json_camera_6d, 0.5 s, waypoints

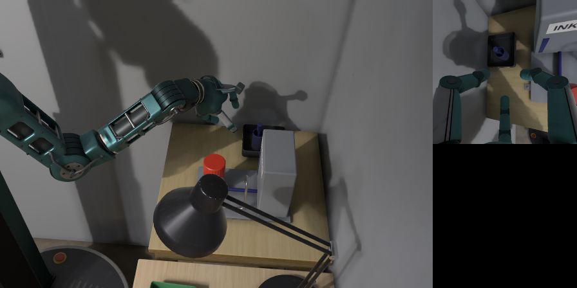R 31 -73 1246, 46 40 79, -49 86 -15, 60, tips 0 -38 152, 34 19 152, -33 19 152. Base. Camera 1804, 3 -69 -72
{"arm": {"position": [0.031, -0.073, 1.246], "rotation": [0.740, 0.324, -0.589, -0.492, 0.859, -0.145], "gripper": 0.060, "thumb": [0.000, -0.038, 0.152], "index": [0.034, 0.019, 0.152], "middle": [-0.033, 0.019, 0.152]}, "base": [0.000, 0.000, 0.000]}

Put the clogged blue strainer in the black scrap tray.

{"done": true}
